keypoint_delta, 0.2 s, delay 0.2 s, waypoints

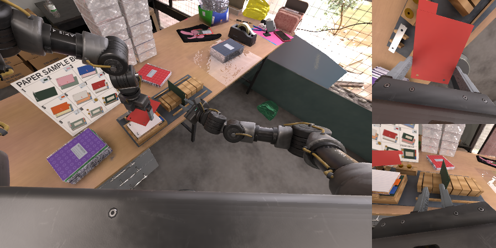R -8 561 465, -59 32 74, 65 -36 67, 26. L -204 538 387, 0 100 0, 93 0 -37, 100. Base. Camera 1427, 0 85 52, 100 0 0

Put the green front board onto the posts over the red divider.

R516508536493507486499530489 L486525489475500477525500524 B500500500
